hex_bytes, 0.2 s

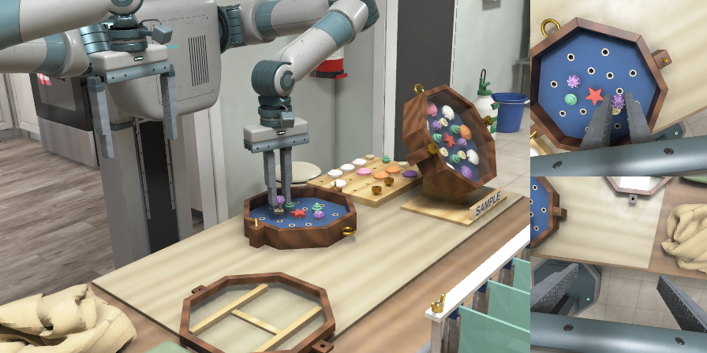R -240 301 1040, 0 100 0, -70 0 -72, 128. L 7 485 1192, 1 100 1, -91 1 -41, 21. Base. Camera 566, -2 34 94, 100 5 0

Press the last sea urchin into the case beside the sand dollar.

8007FB7FE8008008000007FE80A836800800800EA7800800800
